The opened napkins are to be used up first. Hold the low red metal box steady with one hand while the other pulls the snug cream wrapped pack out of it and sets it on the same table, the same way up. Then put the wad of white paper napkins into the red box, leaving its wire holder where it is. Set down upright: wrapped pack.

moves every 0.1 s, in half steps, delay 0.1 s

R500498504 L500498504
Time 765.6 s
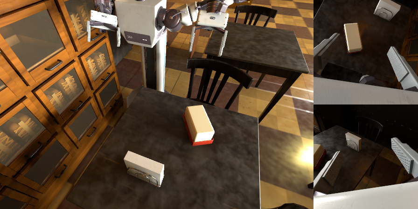C548 R449578405516529406409468475104e400512497 L550584394482573434403497523104e603549481

L500500500
L507506493498496502500
L519516478495490505500
L532532464493484507500
L542548451493480509500e519556472
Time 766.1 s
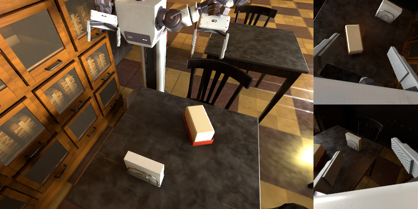C548 R449578405516529406409468475104e400512497 L553588389484571431402494517104e606554478

L545564441491476509500
R498498502 L542578436491474509500
L534590433489472505500e511586441
L524596434490474501500e502592430
L509598439490478497500e493590425
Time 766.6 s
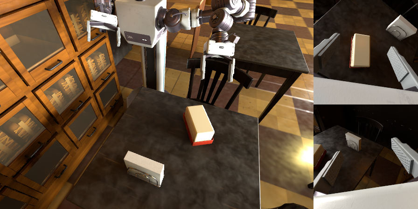C548 R449578405516529406409468475104e399512498 L563609372495565424401489496104e609574465

L494590445491482493500e484580426
L479580451489486491500
L471564458487490488500
L467550468487494486500e469550438
L469536476489496487500e470536446
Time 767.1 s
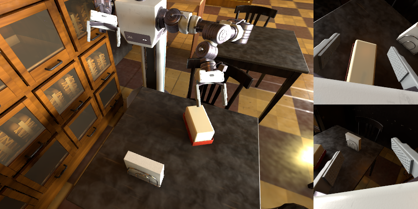C548 R449578405516529406409468475104e399512498 L558629360509557419401496486104e603591448

L474518483491498491500
L481510492495500495500
hold
hold
L500498502
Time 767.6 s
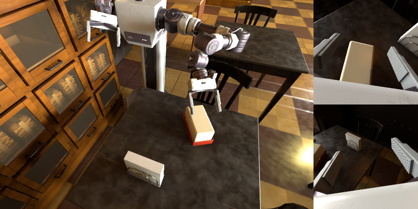C548 R449578405516529406409468475104e400512498 L554632357512553416401499486104e600594443

hold
R500500502500500500460
R514516498500496496460e494516467
R537534490503494492460e493532437
R559556481507490489460e504544416 L498498502
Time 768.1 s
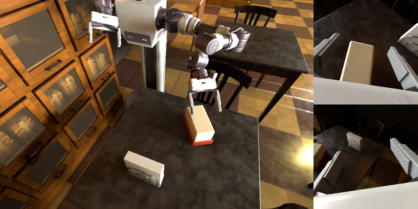C548 R453581404519530406408471472091e399515492 L555632357512553416401500486104e600594443

R575570475508486487460e515552405
R584576472508484485460e514564401
R584578473508484485460e507578402
R583578475508484485460e501590405
R585578476508484485460e498600409
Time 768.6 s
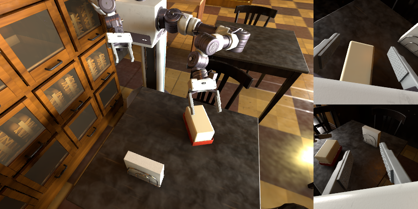C548 R473601396534533412410485459047e402531468 L555632357512553416401499486104e600594443

R586578474510482485460e495606419
R586578474510482483462e500610428
R583576475508484483500e507610436
R583576475508484485500e519608444
R583576475508484485500e528606451
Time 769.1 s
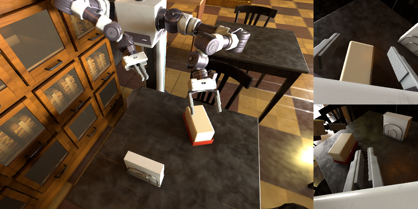C548 R496622389551535421416501446002e405558450 L554632357512554416401499486104e600594443

R583574475508482485500e533602460
R581576475508482485500e542598467
R583576475508482483500e541610473
R583574475508484483500e541624481 Le498500500
R581574475508484485500e539636490
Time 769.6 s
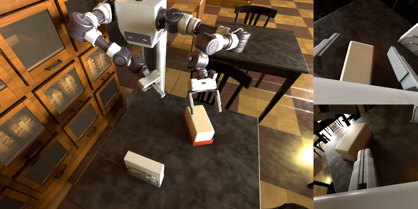C548 R517642382566533432426517435000e415585442 L555632357512553416401499486104e600594443

R571566478506486487500e547618497
R554552482505488489500e544590503
R533528492e528554505
hold
hold
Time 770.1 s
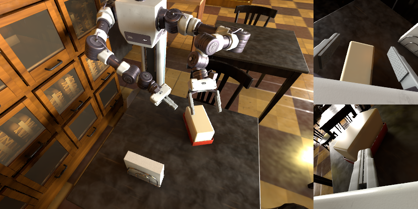C548 R530653378574530439433525430000e423605442 L555632357512554416401499486104e600594443

hold
hold
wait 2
R498496502
hold
hold
